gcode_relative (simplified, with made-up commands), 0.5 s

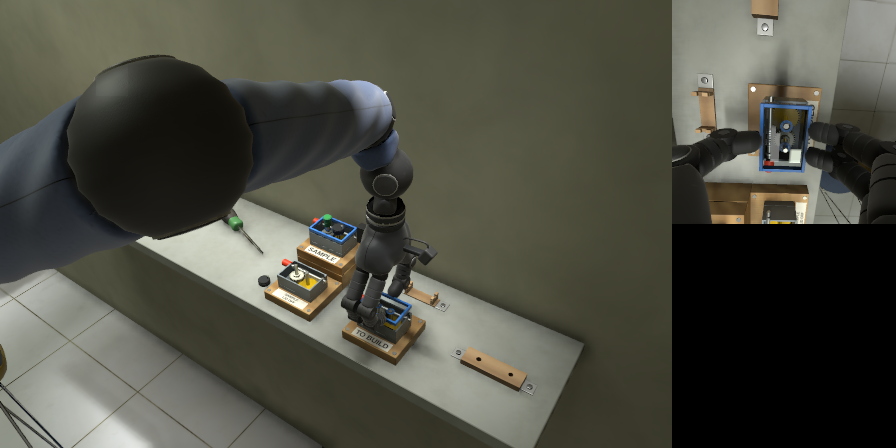R 586 -659 66, -3 -1 -100, -100 0 3, 48, tips 0 -35 160, 15 35 162, -15 35 162. Base. Camera 0 -1021 758, 63 49 -60, 59 -81 -4

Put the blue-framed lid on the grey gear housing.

G91 G1 X0.0 Y-0.2 Z-8.3 A0.0 B0.0 C0.0 S32.6
